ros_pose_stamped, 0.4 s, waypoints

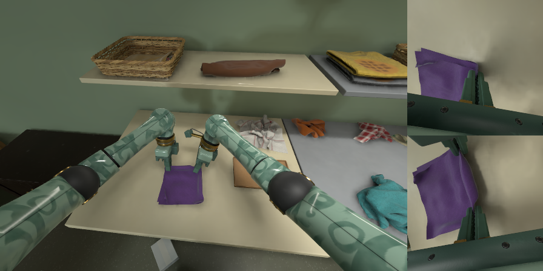R 484 73 848, -26 34 -90, 96 1 -27, 3. L 481 187 848, -27 0 -96, 96 -1 -27, 3. Base. Head 6 46. Camera 135 8 1406, 69 7 -72, 10 -99 0
right_pose: {position: {x: 0.4836, y: 0.0728, z: 0.8480}, orientation: {x: -0.704, y: -0.675, z: -0.026, w: 0.218}}
right_gripper: {position: 0.0031}
left_pose: {position: {x: 0.4809, y: 0.1869, z: 0.8484}, orientation: {x: -0.702, y: -0.699, z: 0.098, w: 0.094}}
left_gripper: {position: 0.0030}
base: {forward: 0.0000, left: 0.0000, turn_left: 0.000}
head: {pan: 0.101, tilt: 0.800}

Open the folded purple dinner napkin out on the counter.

right_pose: {position: {x: 0.4856, y: 0.0730, z: 0.8460}, orientation: {x: -0.704, y: -0.675, z: -0.025, w: 0.218}}
right_gripper: {position: 0.0056}
left_pose: {position: {x: 0.4829, y: 0.1871, z: 0.8464}, orientation: {x: -0.703, y: -0.699, z: 0.096, w: 0.093}}
left_gripper: {position: 0.0000}
base: {forward: 0.0002, left: 0.0000, turn_left: 0.000}
